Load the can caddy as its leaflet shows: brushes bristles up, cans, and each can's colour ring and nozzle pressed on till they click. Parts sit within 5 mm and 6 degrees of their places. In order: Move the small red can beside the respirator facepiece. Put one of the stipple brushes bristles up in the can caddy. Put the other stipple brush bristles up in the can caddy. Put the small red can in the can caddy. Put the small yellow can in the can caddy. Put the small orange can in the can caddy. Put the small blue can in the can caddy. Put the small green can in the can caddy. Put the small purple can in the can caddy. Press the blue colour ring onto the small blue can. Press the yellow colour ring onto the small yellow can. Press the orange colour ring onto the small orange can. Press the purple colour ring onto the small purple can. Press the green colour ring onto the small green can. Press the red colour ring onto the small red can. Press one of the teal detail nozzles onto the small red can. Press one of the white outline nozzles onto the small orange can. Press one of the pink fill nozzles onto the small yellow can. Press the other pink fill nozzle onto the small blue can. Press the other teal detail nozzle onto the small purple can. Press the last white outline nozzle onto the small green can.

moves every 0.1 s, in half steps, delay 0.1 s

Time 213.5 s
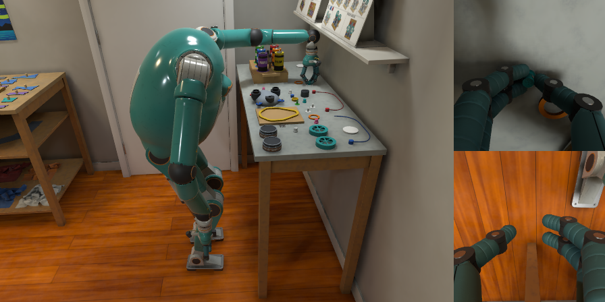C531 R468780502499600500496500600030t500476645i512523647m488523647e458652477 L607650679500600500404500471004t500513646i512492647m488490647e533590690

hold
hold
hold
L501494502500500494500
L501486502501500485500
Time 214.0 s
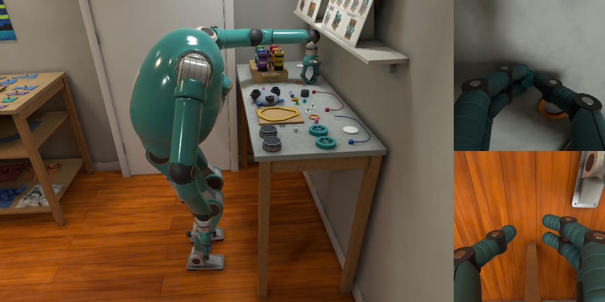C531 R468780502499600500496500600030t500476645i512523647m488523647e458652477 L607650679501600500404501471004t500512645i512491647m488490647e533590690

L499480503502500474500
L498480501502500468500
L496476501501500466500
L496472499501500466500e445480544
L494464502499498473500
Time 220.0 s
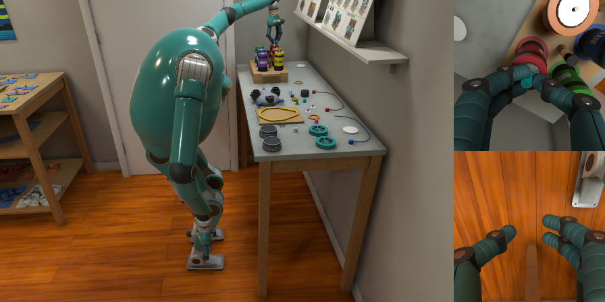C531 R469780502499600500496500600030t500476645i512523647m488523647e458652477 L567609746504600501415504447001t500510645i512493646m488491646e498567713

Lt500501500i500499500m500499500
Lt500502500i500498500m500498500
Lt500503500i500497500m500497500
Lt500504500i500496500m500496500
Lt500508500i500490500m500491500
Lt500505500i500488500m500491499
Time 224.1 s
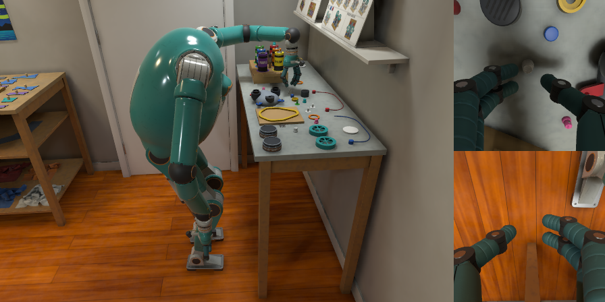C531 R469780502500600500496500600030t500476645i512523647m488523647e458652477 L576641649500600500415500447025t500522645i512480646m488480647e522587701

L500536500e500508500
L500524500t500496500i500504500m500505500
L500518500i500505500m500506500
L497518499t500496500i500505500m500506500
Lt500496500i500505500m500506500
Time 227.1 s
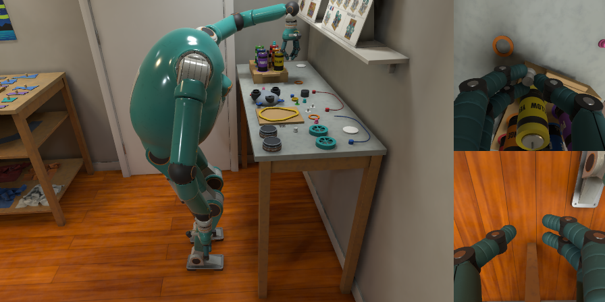C531 R468780502499600500496500600030t500476645i512523647m488523647e458652477 L579615685500600499406500465004t500513645i512490647m488494646e511573709

L492456592503514501500
L481464593503514501500
L471478595502512499500
L461490594502512499500
L456500587502512499500
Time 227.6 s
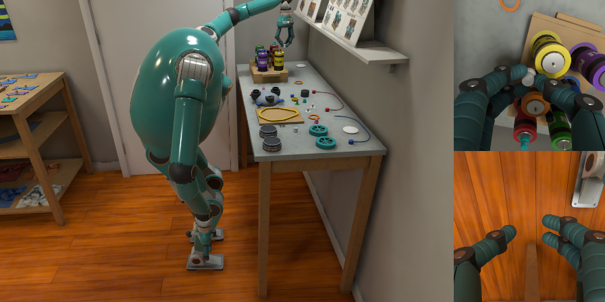C531 R468780503499600500496500600030t500476645i512523647m488523647e458652477 L575605711500600500403500476004t500513645i512490647m488494646e504567711

L460504569502510499500
L471506546500508500500
L485504524
L496502508
hold
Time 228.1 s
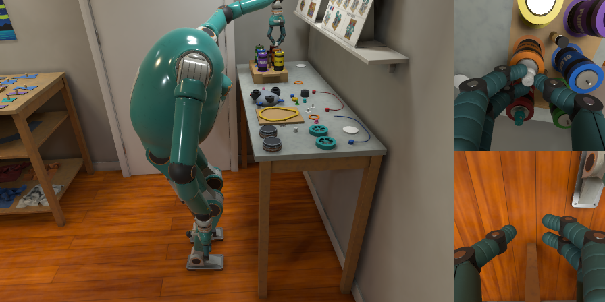C531 R468780503499600500496500600030t500476645i512523647m488523647e458652477 L567606725500600499401500483004t500513645i512490647m488494646e495565714

hold
L502506499504500494500
L503508501507500491500
L501506502
L500502500501500497500
hold
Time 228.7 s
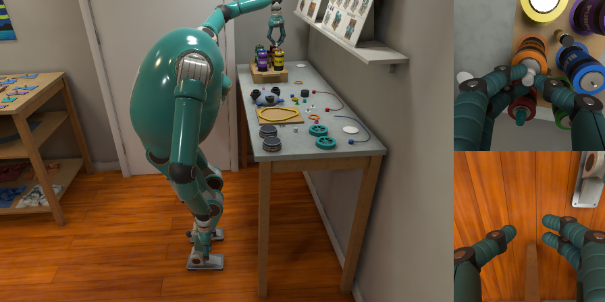C531 R468780502500600500496500600030t500476645i512523647m488523647e458652477 L567607725504600503401504483004t500513645i512490647m488494646e492564715

Li500506498m500501500
hold
hold
hold
L500504500t500496499i500505498
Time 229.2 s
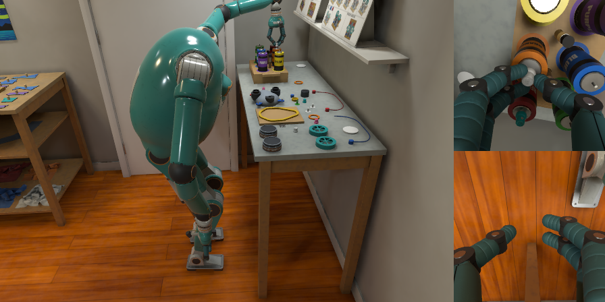C531 R468780502499600500496500600030t500476645i512523647m488523647e458652477 L567607725504600503402505483004t500513645i512490647m488493646e492564715

L500506500i500504498m500500501
L500506500m500499500
L500506500m500500499
Lt500497499m500501499
hold
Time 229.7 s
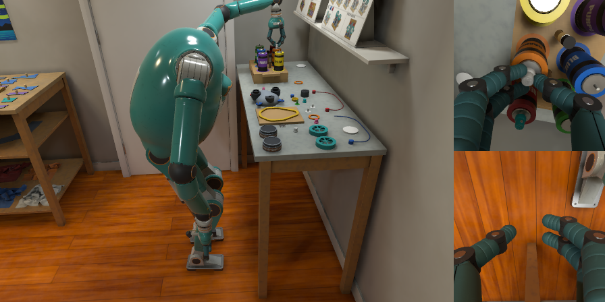C531 R468780502499600500496500600030t500476645i512523647m488523647e458652477 L567609725504600503402505483004t500512645i512489647m488493646e491564715

hold
L500504500t500494497i500507497m500503499
L500510500t500490496i500510496m500506498
L500514500t500489496
L500516500t500489495i500512495m500507497
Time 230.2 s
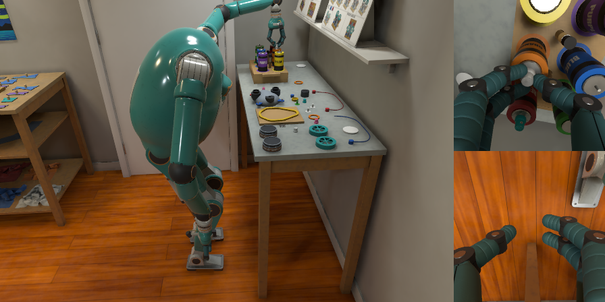C531 R468780502500600500496500600030t500476645i512523647m488523647e458652477 L567609725505600503402505483002t500511645i512490646m488494646e491564715

L501516502t500488494i500513494
Lt500486494i500515494m500507497
L503508501
L503502501m500505498
L503498501
L500494500
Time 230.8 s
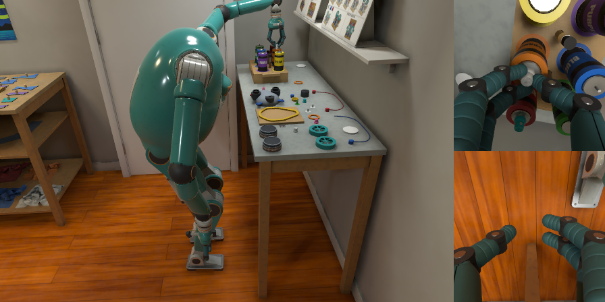C531 R468780503499600500496500600030t500476645i512523647m488523647e458652477 L567609725505600503402505483000t500510644i512490646m488497644e491564715

L500494500
L500494500
hold
Li500517493
hold
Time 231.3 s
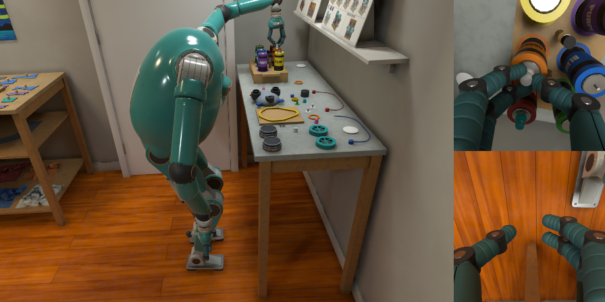C531 R469780502499600500496500600030t500476645i512523647m488523647e458652477 L567609725504600503402505483000t500510645i512489647m488497645e492564715

L500502500
L500504500t500490495i500513494m500503499
Lt500497499i500504499m500501500
Lt500501500i500499500m500499500
Lt500502500i500498500m500498500
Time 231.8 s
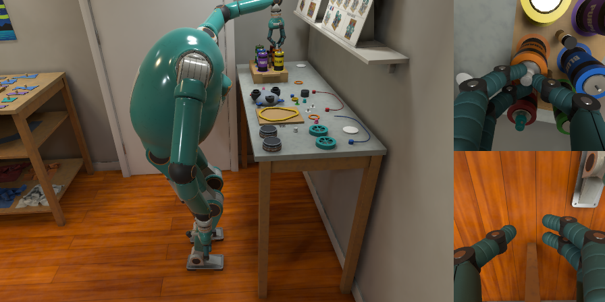C531 R469780502499600500496500600030t500476645i512523647m488523647e458652477 L567609725505600503402505483001t500511645i512489647m488497645e491564715

Lt500503500i500497500m500496500
Lt500504500i500496500m500495500
Lt500507500i500493499m500486500
Li500493499m500484501
Lm500486501
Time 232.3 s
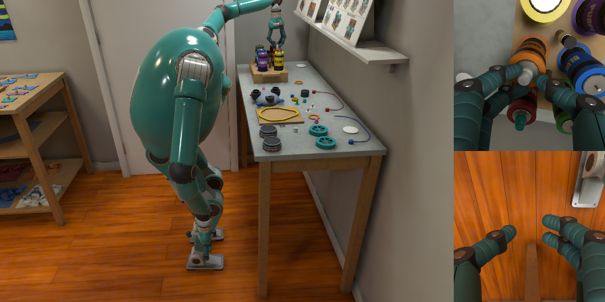C531 R468780502499600500496500600030t500476645i512523647m488523647e458652477 L567609725504600503402505483012t500516645i512483647m488491645e491564715

Li500499500m500496501
Li500501501
Li500502500
hold
hold
L500480500m500501500
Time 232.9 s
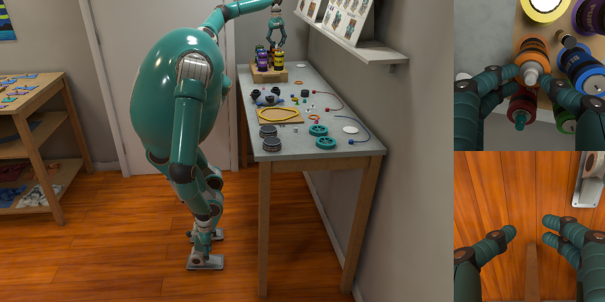C531 R468780503499600500496500600030t500476645i512523647m488523647e458652477 L567609725504600503402505483022t500519645i512481646m488480646e491564715

L499462496t500502500i500499500m500499500
L503466478500506500500
L509482452500514500500
L515496427500514500500
L517508407501514502500
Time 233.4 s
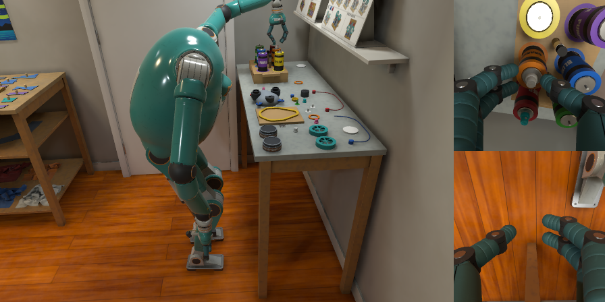C531 R468780502499600500496500600030t500476645i512523647m488523647e458652477 L569602718505600503401505490024t500521645i512480646m488479646e493563714

L516514399499512503500e523508494
L516516399498512501500e527508493
L516518399498510501500e535514490
L516520399498510501500e542520487
L517520401498510501500e547520484
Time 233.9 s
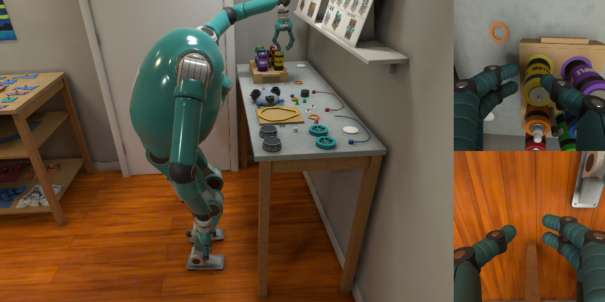C531 R468780503499600500496500600030t500476645i512523647m488523647e458652477 L573607690504600502400504501024t500521645i512480646m488479646e500566712

L515520402498510501500e548520481
L514524400499510503500e555522475
L514524400501510502500
L515522402500510500500
L513528402498512501500
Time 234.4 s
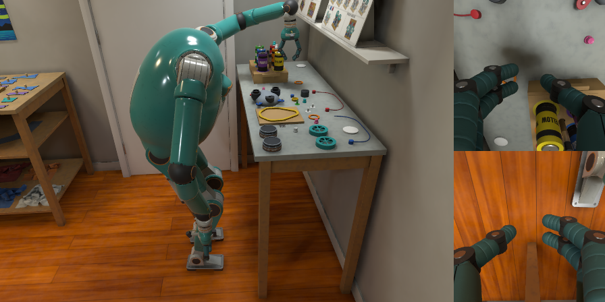C531 R469780502499600500496500600030t500476645i512523647m488523647e458652476 L577613662503600502401503511024t500521645i512480646m488479646e515572706

L513526402498510501500
L512526401498510501500
L512526401498512501500e554514448
L511526403498512501500e551496444
L513526402500510500500e551498438
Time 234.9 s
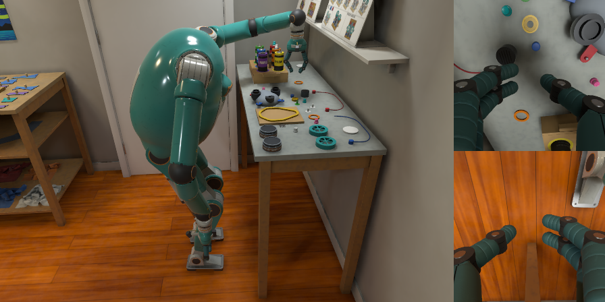C531 R469780502500600500496500600030t500476645i512523647m488523647e458652477 L580620635502600501402502521024t500521645i512480646m488479646e531578693

L512526401501510502500e550510432
L512524401498510501500
L513526402498510501500
L515524402500512500500
L513524402500510500500
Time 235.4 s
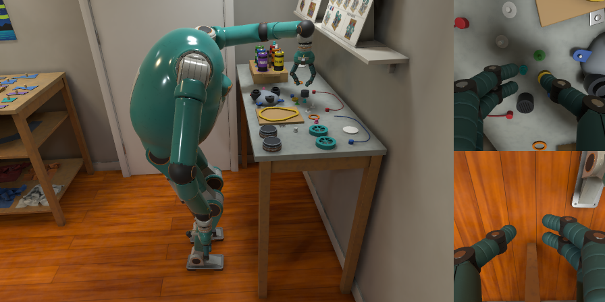C531 R468780503499600500496500600030t500476645i512523647m488523647e458652477 L583627607501600501405501531024t500521645i512480646m488479646e544581673

L513524402498510501500
L513524402498510501500
L514524400499510498500e517504407
L514524400499510498500e512500405
L513528402500510500500e506504403
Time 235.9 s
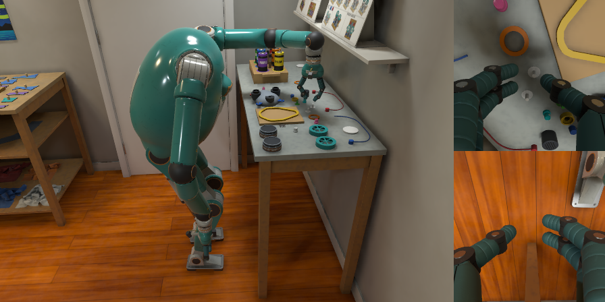C531 R469780503500600500496500600030t500476645i512523647m488523647e458652477 L587634580501600501408500540024t500521645i512480646m488479646e552584648

L513528409498510501500
L511520427497508499500
L507516447499506498500
L504510475
hold
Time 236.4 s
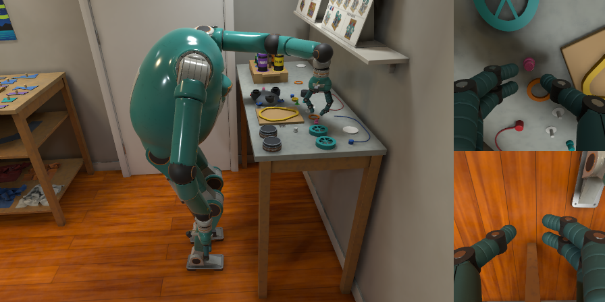C531 R468780502499600500496500600030t500476645i512523647m488523647e458652477 L589640560500600501412500547024t500521645i512480646m488479646e551585625

L500500500
hold
L500500500
hold
L501510502
L497530503
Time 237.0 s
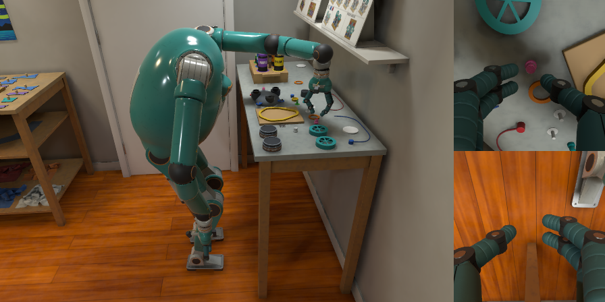C531 R468780502499600500496500600030t500476645i512523647m488523647e458652477 L589640559500600500412500547024t500521645i512480646m488479646e551585624

L497538503
L496530501
L498520501t500496500i500505500m500504500
L498518501
L498514501i500505500m500504500
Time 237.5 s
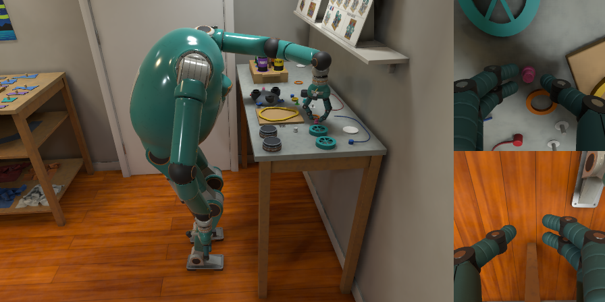C531 R468780503499600500496500600030t500476645i512523647m488523647e458652477 L588648560500600500412500547023t500521645i512481647m488480646e551590625

Lt500496500i500505500m500504500
L500502500i500505500m500504500
Lt500496500i500505500m500504500
Lt500496500i500505500m500504500
Li500505500m500504500
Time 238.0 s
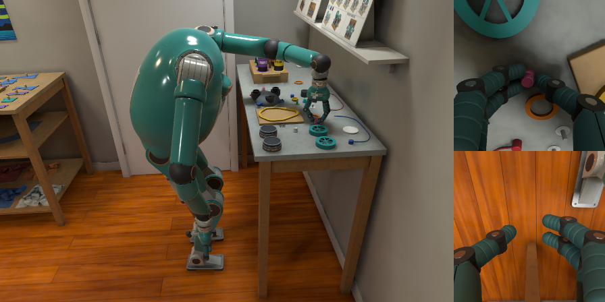C531 R468780502499600500496500600030t500476645i512523647m488523647e458652477 L588650560500600500412500547010t500515645i512488647m488486646e551591625

Lt500496500i500505500m500504500
Lt500500501i500501500m500501500
Lt500497499i500503499m500502499
Lt500495497i500504497m500503498
Li500504498
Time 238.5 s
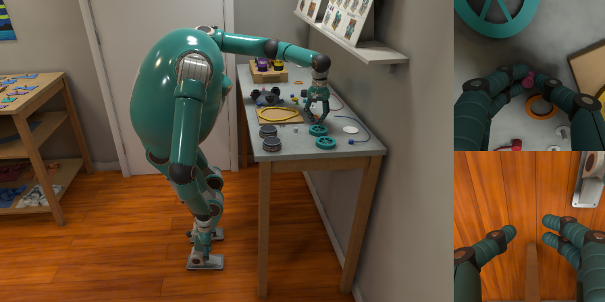C531 R468780502499600500496500600030t500476645i512523647m488523647e458652477 L588650560500600500412500547005t500512646i512492647m488489647e551591625

Lt500494498i500504499m500505499
Lm500506499
L500492500i500503499
L502480499
L503466508500502500500
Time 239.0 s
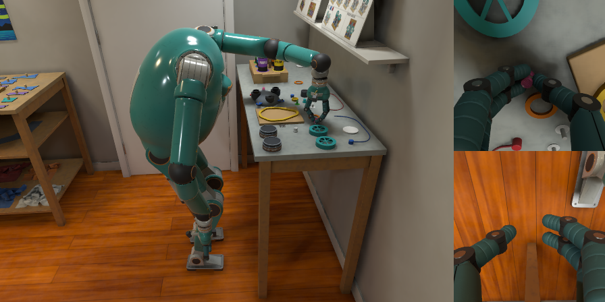C531 R468780502499600500496500600030t500476645i512523647m488523647e458652477 L588648560500600500412500547003t500511645i512493647m488489647e551590625

L500454525500506500500
L496450550500508500500e507472557
L490450575500508500500e507474580
L487452591501508502500e500480593
L485458596499508503500e495484597
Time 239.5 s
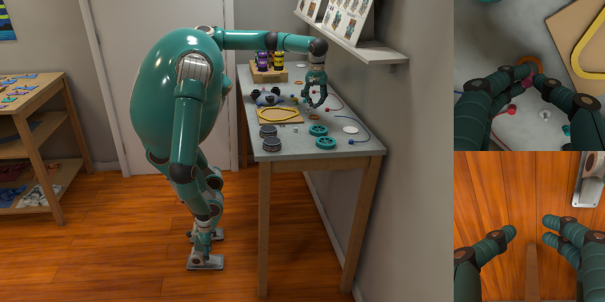C531 R469780502500600500496500600030t500476645i512523647m488523647e458652477 L587636573501600500414501552003t500511645i512493646m488489647e552584637

L483462597501508502500
L483466599501508502500
L485466598501506502500
L483468599501506502500
L482468600501508502500
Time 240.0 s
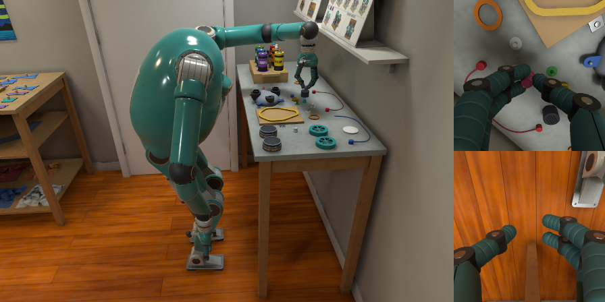C531 R469780502500600500496500600030t500476645i512523647m488523647e458652477 L583625601500600500418500558003t500511645i512493646m488489647e549580663

L483470599500508500500
L484472601503506501500e455478577
L484472601503506501500
L483472599501508502500
L482474601501508502500
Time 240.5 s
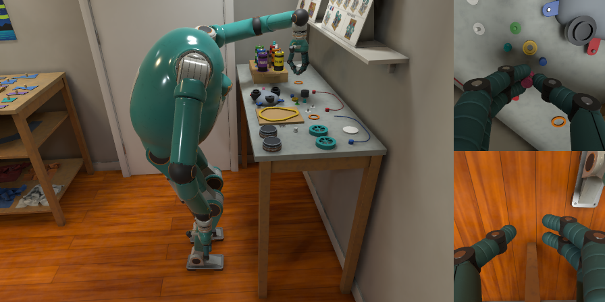C531 R468780503499600500496500600030t500476645i512523647m488523647e458652477 L579617628500600500423500563003t500511645i512493646m488489647e537576685

L482472601500508500500
L483474599500508500500
L484476601502508499500
L485478603503506501500
L483480603501506502500
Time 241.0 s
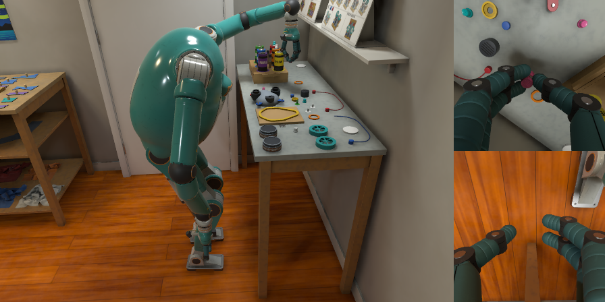C531 R468780503500600500496500600030t500476645i512523647m488523647e458652477 L574610657500600500428500569003t500511645i512493646m488489647e520571702

L483482603500508500500i500502500m500506497e436476535
L485486603500508500500e440476527
L487490604502508499500e447482523
L487492604502508499500t500497498i500501499m500505498e453488518
L487494604502506499500e454482514
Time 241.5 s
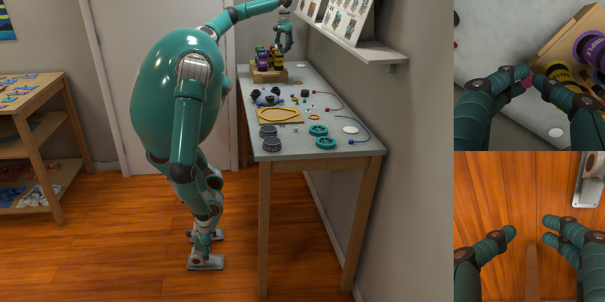C531 R469780502500600500496500600030t500476645i512523647m488523647e458652477 L570606686500600500433500574003t500511645i512493647m488489647e503566711

L490500592501506502500e469488509
L493500570t500496499m500504498
L496502544502504499500
L498502518502502499500
L499500503
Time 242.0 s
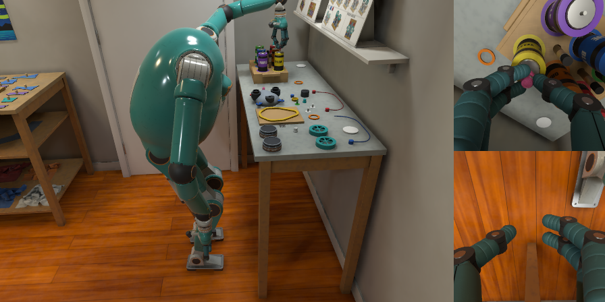C531 R469780502499600500496500600030t500476645i512523647m488523647e458652477 L568606705500600500437500577003t500512645i512493646m488489646e496563714

hold
hold
hold
hold
L501500497
hold
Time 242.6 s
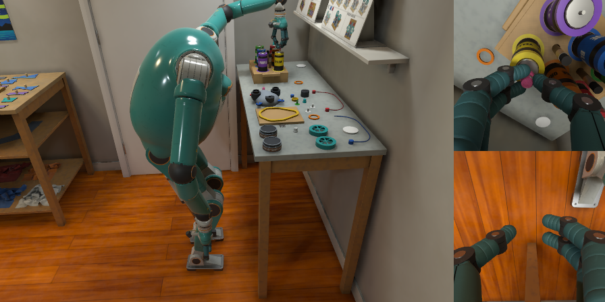C531 R468780502499600500496500600030t500476645i512523647m488523647e458652477 L568606705500600500436500577003t500512645i512493647m488489646e495563714

hold
hold
L498504501496500499500
L498508501493500498500
hold
hold
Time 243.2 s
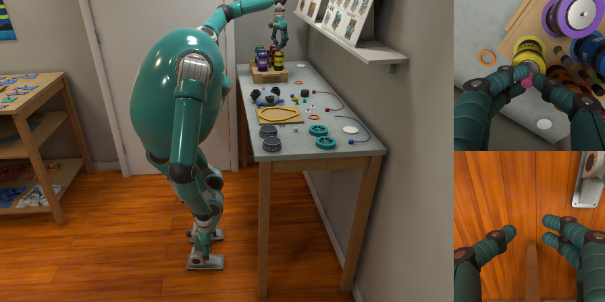C531 R468780502499600500496500600030t500476645i512523647m488523647e458652477 L568607704500600497436502577003t500512645i512493647m488489646e495563714

hold
hold
L500502500499500498500
L500504500
L500506500
L500506500
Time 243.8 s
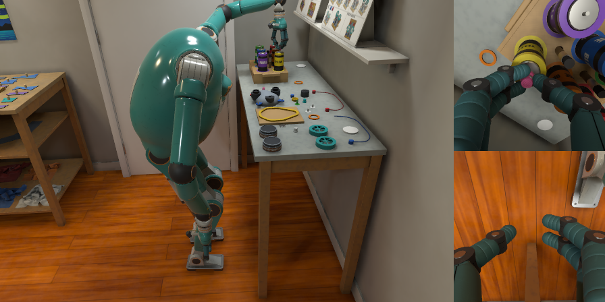C531 R468780503499600500496500600030t500476645i512523647m488523647e458652477 L568607704501600497436503577003t500512645i512493647m488489646e494563714

L500506500
hold
L500504500
Lt500495498m500505498
Lm500506498
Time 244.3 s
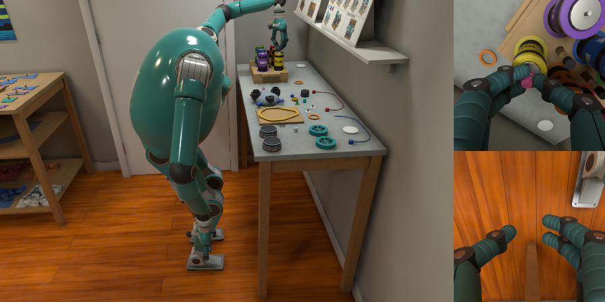C531 R468780502499600500496500600030t500476645i512523647m488523647e458652477 L568608704502600497436504577003t500512645i512493646m488489646e494563714

Lt500494498i500502500
L500500500t500495498
L500494500
hold
L498498501t500497499i500501500m500505499
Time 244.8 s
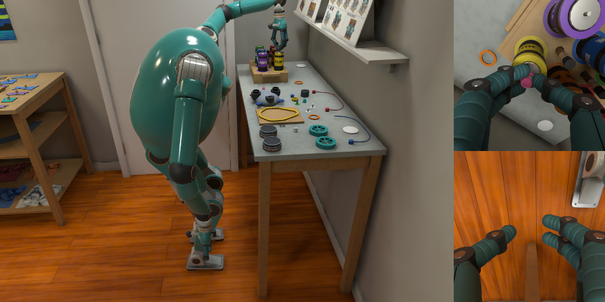C531 R468780503499600500496500600030t500476645i512523647m488523647e458652477 L568607704501600497436503577003t500511645i512493647m488489646e494563714

L498502501
L500504500i500501499m500505498
L500506500
L500506500
hold
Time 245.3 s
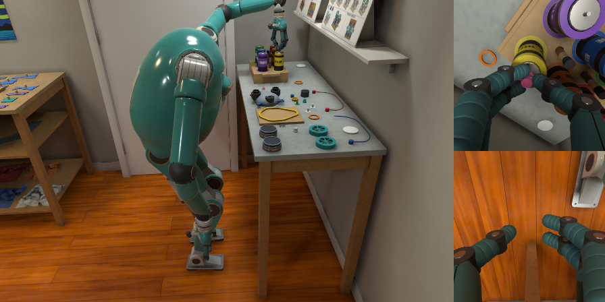C531 R468780503499600500496500600030t500476645i512523647m488523647e458652477 L568608704501600497436503577003t500511645i512493647m488489647e494563714

hold
hold
L500506500t500493497i500503499m500507497
L500512500t500489495i500506498m500510496
L500512500i500507498
L500514500t500488494i500507497m500511495
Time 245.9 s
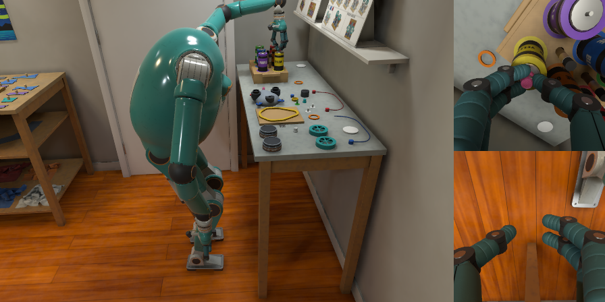C531 R469780502500600500496500600030t500476645i512523647m488523647e458652477 L568609704502600497436503577002t500511645i512493646m488490646e493563714

L501514502t500487494i500508497m500513495
Lt500485493i500509496m500514494
L500506500
L500500500
L500496500
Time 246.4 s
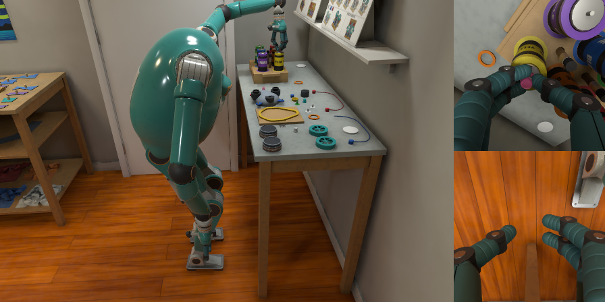C531 R468780503499600500496500600030t500476645i512523647m488523647e458652477 L568609704502600497436504577001t500510644i512494646m488490646e493563714

L500490500
Lt500490496i500505498m500510496
Lt500489495i500506497m500512495
Lt500490496i500505498m500511496
Lt500488494i500506497m500512495
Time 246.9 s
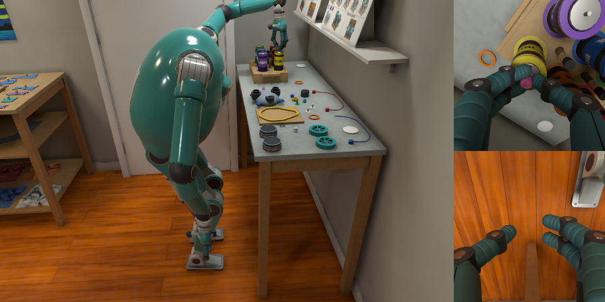C531 R469780502499600500496500600030t500476645i512523647m488523647e458652477 L568608704501600497436503577001t500510645i512494646m488489646e494563714

Lt500486493i500508497m500514494
L500502500t500485493
L500506500t500489495i500506497m500511495
Lt500496499i500502499m500504499
Lt500501500i500499500m500499500
Lt500502500i500498500m500498500
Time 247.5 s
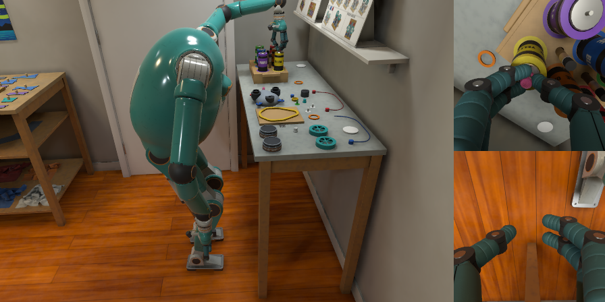C531 R469780502499600500496500600030t500476645i512523647m488523647e458652477 L568609704501600497436503577001t500510645i512494646m488489646e493563714

Lt500503500i500496500m500497500
Lt500504500i500495500m500496500
Lt500507500i500487500m500492500
Li500488500m500494500
Li500493500m500497500
hold
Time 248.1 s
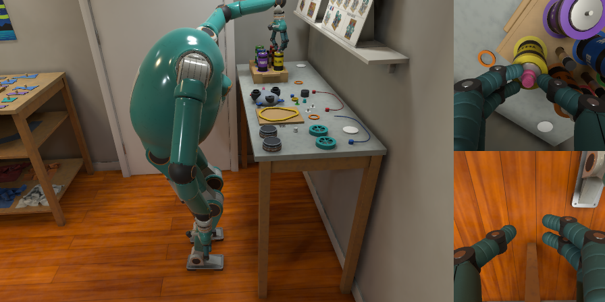C531 R468780503499600500496500600030t500476645i512523647m488523647e458652477 L568609704501600497436503577019t500518645i512483646m488481647e493563714

Lm500501500
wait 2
L500478500
L496462495t500502500i500499500m500498500
L481476470501504502500
L466504444503508501500m500499500
